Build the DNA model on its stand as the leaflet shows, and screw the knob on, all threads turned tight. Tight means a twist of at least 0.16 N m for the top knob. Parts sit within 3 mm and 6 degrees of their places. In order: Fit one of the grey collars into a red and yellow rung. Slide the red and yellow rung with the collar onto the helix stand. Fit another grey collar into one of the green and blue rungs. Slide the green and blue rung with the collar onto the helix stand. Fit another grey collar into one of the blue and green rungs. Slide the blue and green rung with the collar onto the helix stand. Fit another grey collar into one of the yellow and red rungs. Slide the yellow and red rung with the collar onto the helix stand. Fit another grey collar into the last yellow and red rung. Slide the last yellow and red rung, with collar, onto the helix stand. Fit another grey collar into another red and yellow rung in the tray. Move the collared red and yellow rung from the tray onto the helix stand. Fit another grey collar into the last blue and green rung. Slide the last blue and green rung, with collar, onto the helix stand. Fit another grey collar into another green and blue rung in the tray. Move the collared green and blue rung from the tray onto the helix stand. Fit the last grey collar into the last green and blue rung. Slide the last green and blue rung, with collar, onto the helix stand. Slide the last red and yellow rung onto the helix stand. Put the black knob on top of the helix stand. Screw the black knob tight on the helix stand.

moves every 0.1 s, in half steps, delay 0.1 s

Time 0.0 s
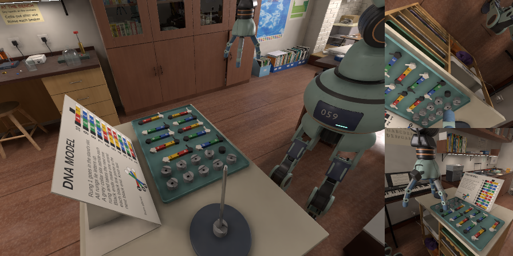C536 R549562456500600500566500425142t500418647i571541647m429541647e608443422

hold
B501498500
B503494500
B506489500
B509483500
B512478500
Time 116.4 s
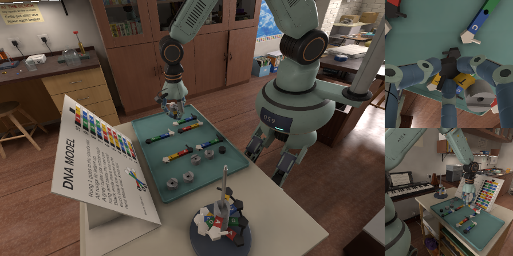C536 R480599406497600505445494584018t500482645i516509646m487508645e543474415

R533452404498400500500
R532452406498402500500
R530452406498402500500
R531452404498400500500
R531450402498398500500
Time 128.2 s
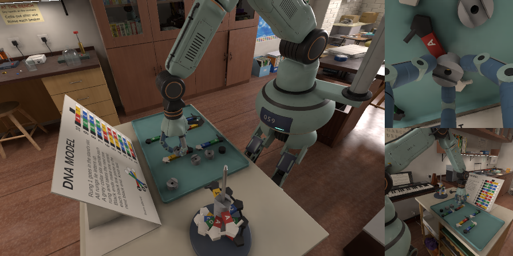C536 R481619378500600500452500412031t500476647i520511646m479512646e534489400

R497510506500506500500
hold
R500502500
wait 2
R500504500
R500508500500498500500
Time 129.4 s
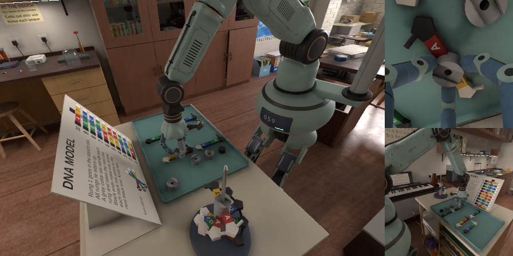C536 R480623379500600500449500414031t500476646i520511646m479512646e532492400

R494502513
R494502511
R495502507
hold
hold
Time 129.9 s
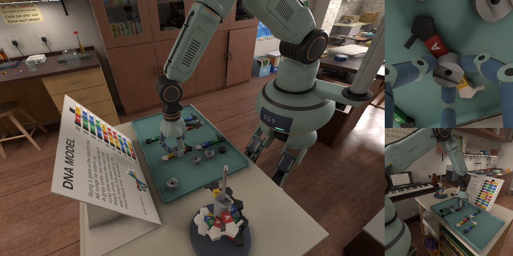C536 R479623382500600500449500414031t500476646i520512646m479512646e531492402

R500500502t500504498i496497498m503499499
hold
Ri496498499
Rt500501500i498499500m501499500
Rt500499500i501500500m499500500
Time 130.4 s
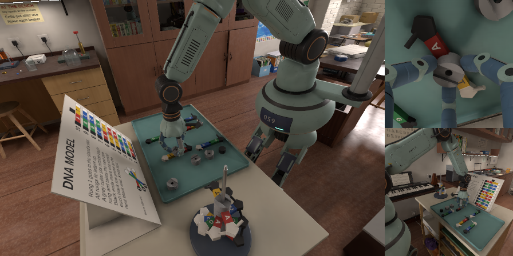C536 R479623382500600500449500414031t500477646i520511646m479512646e531492402

Rt500497501i502501500m498501500
Rt500498500
hold
Rt500499500i501501500
R500496500t500499500i501501500
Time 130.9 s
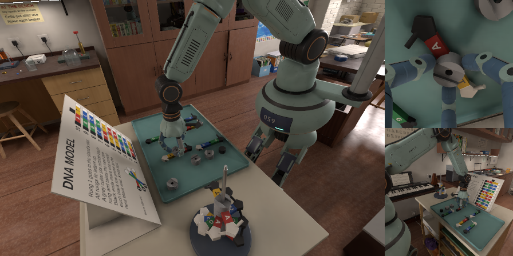C536 R479623382500600500449500414036t500474646i522513647m477513646e531492402

R500488500i501501500m499500501
R506478503500502500500t500499500
R511472506500508502500
R526476515498518502500
R539486521497526504500
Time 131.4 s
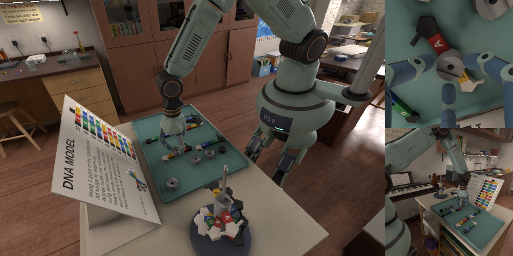C536 R480619383499600500446500416038t500473646i523514647m476513647e533489403

R541502523497528504500
R537516521497524504500
R526528515498516502500
R513538506500508500500
R504534503
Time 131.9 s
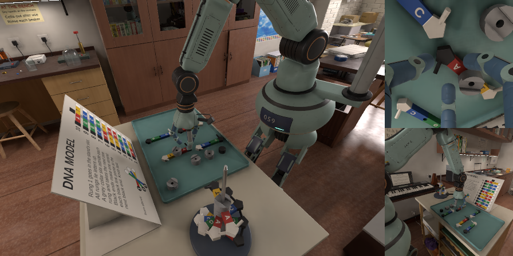C536 R490621388496600498429495429038t500473646i523514647m476513647e537484405

R502524500
R502514500
hold
hold
Rt500501501i498499500m502499500
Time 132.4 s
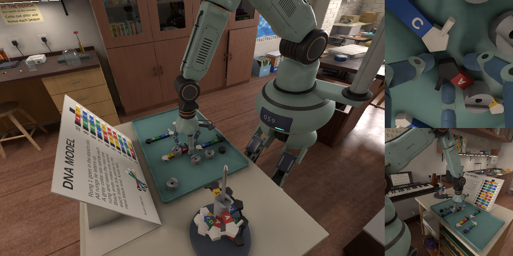C536 R490626388496600498429496430038t500473646i523514647m476513647e534487403

Rt500504501i496497500m505498500
Ri496497500
Rt500505500i496497500m505498500
Rt500506500i495498500m505497500
Rt500507499i495498500
Rt500507499i495498500m505497500
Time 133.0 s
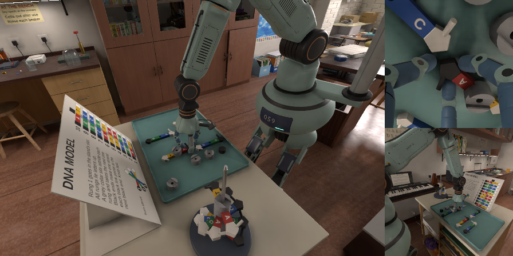C536 R491626389497600499429497430027t500476648i518510647m483510647e534487403

Rt500508499i499500500m501500500
hold
Rt500504498i494496497m506497497
Rt500508495i487492493m513493493
Rt500513493i481488489m518489489
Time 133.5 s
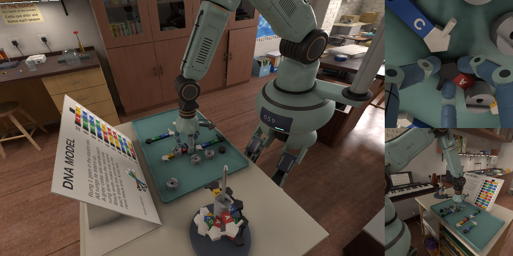C536 R491626388496600498429496430022t500481647i516510647m484509647e534487403

Ri482490490m517491491
R498496500m516493492
R500490500
R500482500
R500474500
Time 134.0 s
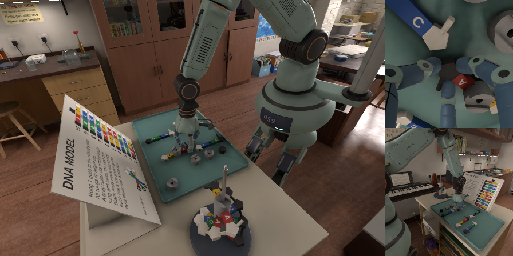C536 R490625388496600498429496430018t500482646i515509646m485507646e535487404

R500474500
R500482500
R500488500
hold
hold
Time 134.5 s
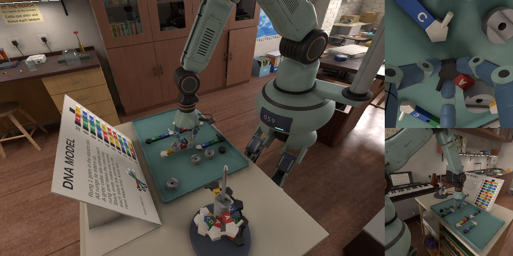C536 R490620388496600498429496430018t500482646i515509646m485507646e538483405

R500496498
R501488494500496500500i483490491m517494492
R503474484500488500500
R505458472500478500500
R507442459498468500500
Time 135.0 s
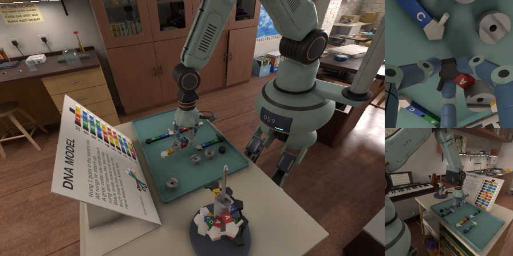C536 R491615386496600498433496426018t500482646i516509647m486508646e539481405

R510430445498458500500
R511422435500450500500
R510416429500446500500
R513410425498442500500
R513412425498442500500
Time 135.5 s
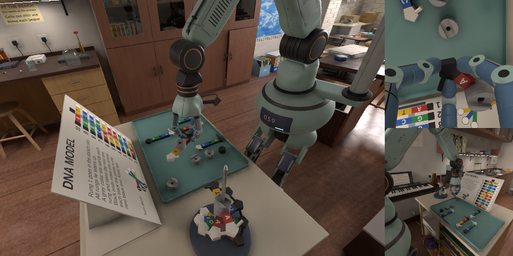C536 R493594369497600496472495404018t500483646i516509647m486508646e550473404

R511414427498444500500
R511412425500442498500
R513414425500442498500
R513416425498442500500
R512420421498440500500
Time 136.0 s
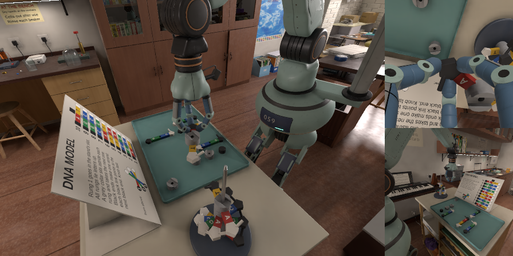C536 R497570348501600495527495404018t500483646i516509647m486508646e558469401

R512428417498438498500t500511495i481490489
R513446413498436498500
R513462411498434498500
R512486419498438498500
R509506435498448500500
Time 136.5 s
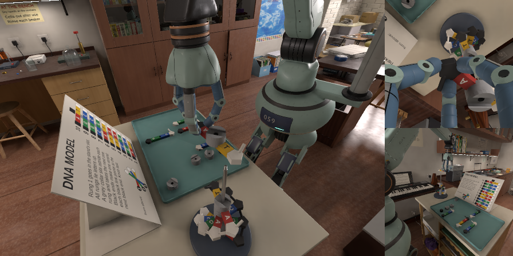C536 R501555325505600496577493436018t500482646i516509647m486508646e557475392

R506516452498464500500
R505518468498478500500
R502514486500490500500
R501512496500496500500
hold
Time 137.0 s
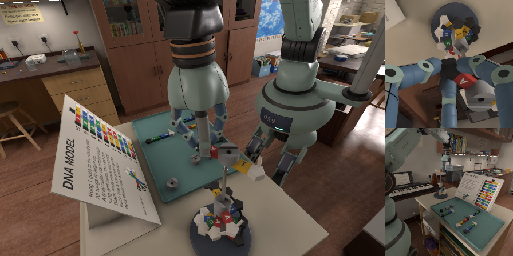C536 R502559315506600497590493458018t500482646i516509647m486508646e554483384

hold
hold
R498502500500504500500
R498506500500508500500
R498508500
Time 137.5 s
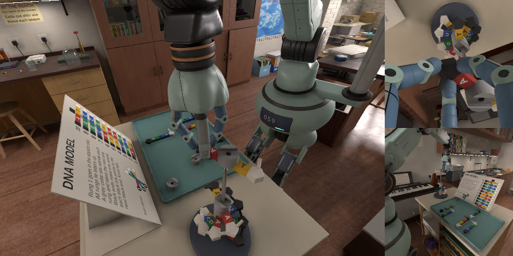C536 R502559315506600497590493457018t500482646i516509647m486508646e554483383

R500508500
R500510500
R500510500
R498512502
R496512501
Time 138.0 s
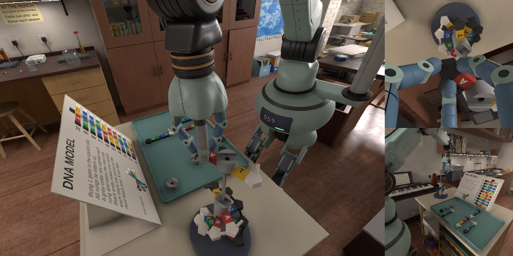C536 R502562315506600497589493455018t500482646i516509647m486508646e554483383

R500508502t501510496
R504504503
R502502500
R499502496
R500502498
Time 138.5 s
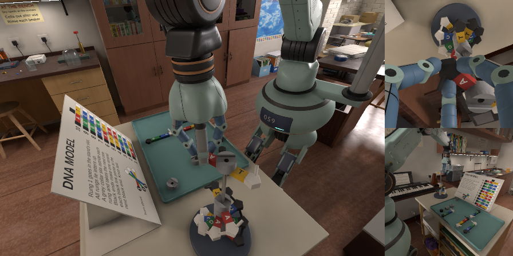C536 R502564315506600497589493455018t500482646i515509647m486508646e553484383

R504502503
R502500500
R499500496
hold
R500502500
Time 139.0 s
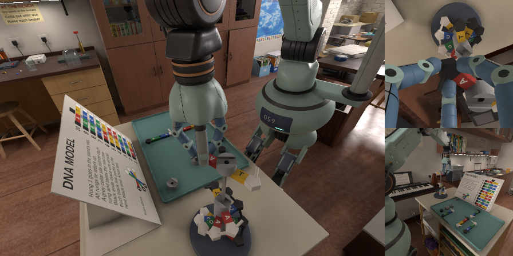C536 R502564315506600497589493455018t500482646i516509647m486508646e553484383

R502502502t501510495i480491488m516494491
hold
hold
R500504500
R500510500
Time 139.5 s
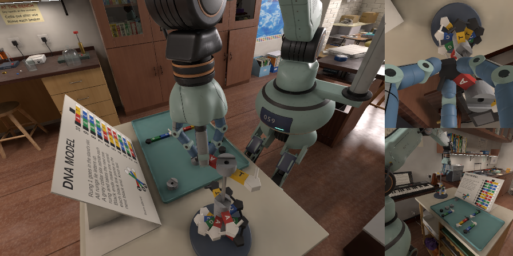C536 R502565315506600497589493455018t500482646i515509646m486508646e553484383

R500524500
R500540500
R500562500
R498574500
R500574500
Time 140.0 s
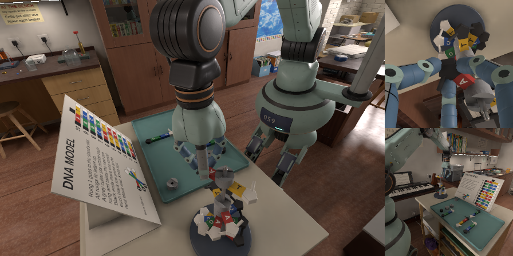C536 R502576315506600497589493455018t500482646i515509646m486508646e552486382

R500566500
R500546500
R500526500
R500514500
R500508500
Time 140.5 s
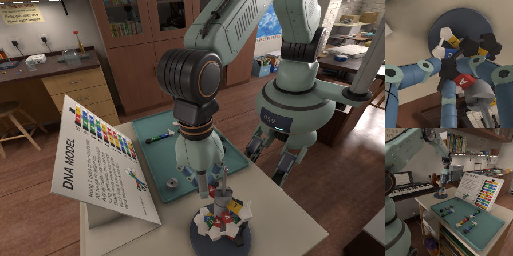C536 R502589315506600497589493455018t500482646i515509646m486508646e550491379

hold
hold
hold
Rt501505498i490495495m508497496
R500498500t500499500i499500500m501500500
Rt500498500i502501500m498501500
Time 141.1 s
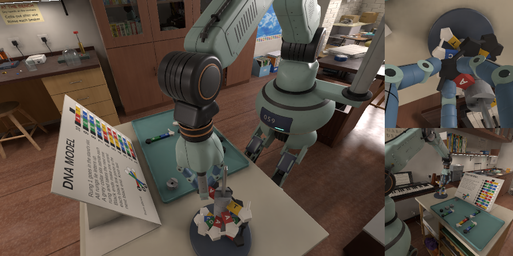C536 R502590315506600497589493455019t500482646i515509646m486508646e550491379

R500496500t500496500i503502500m497502500
R500486500t500490500i509505500m490506500
R500474502t500489501i510506500m488507500
R492462511500502500500t500493500i507504500m491505500
R484456522500506500500m496502500
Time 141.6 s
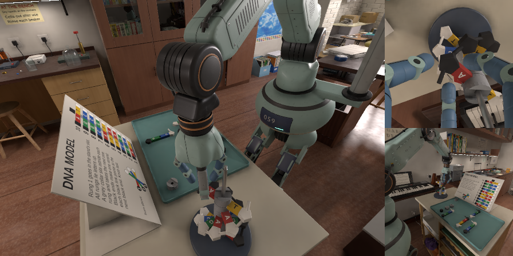C536 R502587315506600497589493455037t500472646i523514647m477513646e550490379

R478468543500516500500
R479492563502526502500
R484524580502540502500
R492550594502552502500
R497564599504558503500
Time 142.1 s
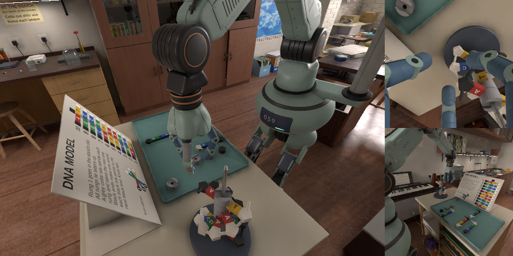C536 R497584332504600496574494433044t500470646i526516647m473515646e551482388

R501568602504562503500
R503570602504562501500
R503572602506562501500
R501572589506556501500
R501570575504548501500
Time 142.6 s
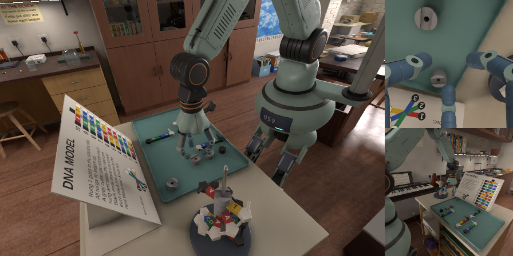C536 R497604360500600498525498403044t500470646i526516647m473515646e548478396

R501564555504536501500
R500554535502522500500
R501540518
R501524504
R500512500
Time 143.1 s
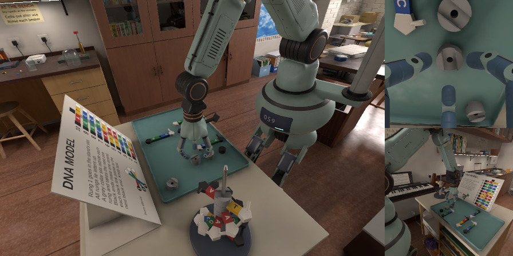C536 R497617371500600500502500400044t500470646i526516647m473515646e542483397

hold
hold
R500510498
R500520498500502500500
R500524498
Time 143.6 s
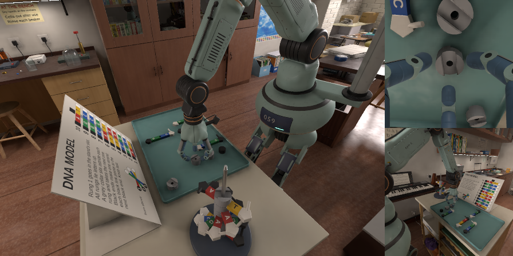C536 R497621371500600500502500400044t500470646i526516647m473515646e541485396

R502522500
R502514500
R500504500
hold
hold
Rt500504500i496497500m504498500
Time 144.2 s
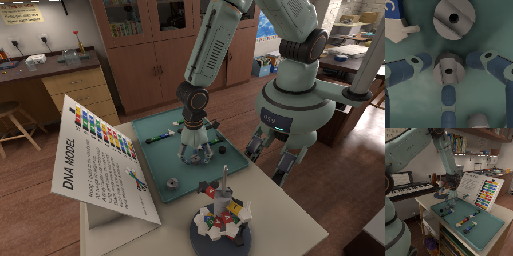C536 R497624371500600500501500400044t500470646i526516647m473515646e539488395

hold
Rt500504500i495497500m504498500
Rt500504500i495497500m504498500
Rt500504500i495497500m504498500
Rt500504500i495497499m504498500
